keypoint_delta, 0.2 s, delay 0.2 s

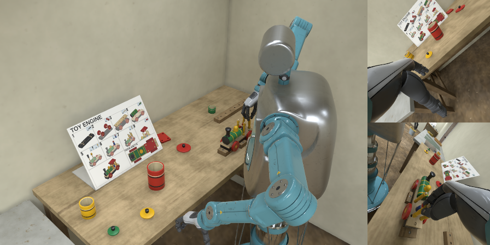R 337 957 1582, 0 100 0, -88 0 -48, 6, tips 15 37 124, 21 60 127, 4 56 126. L 28 984 835, 0 100 0, 76 1 -65, 96, tips 15 12 123, 21 -106 124, 4 -106 125. Base. Camera 1092, 0 53 85, 100 1 0

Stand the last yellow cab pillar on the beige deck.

R516506511474501481484496486t501504499i500498499m500499500
